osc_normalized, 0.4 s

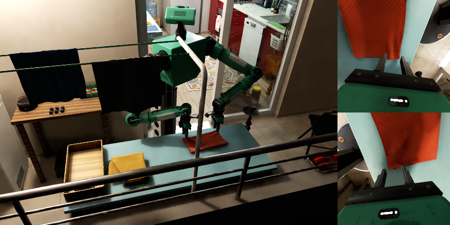R 309 -165 852, 4 -3 -100, 91 -42 5, 44. L 397 63 844, 4 -2 -100, -90 43 -5, 40. Base. Camera 1280 -1139 2013, -62 53 -58, 64 77 1

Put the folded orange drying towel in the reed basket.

[0.022, 0.003, -0.070, -0.006, -0.020, -0.014, 0.09, -0.007, -0.020, -0.032, -0.009, -0.033, 0.001, 0.20, 0.000, 0.000, 0.000]
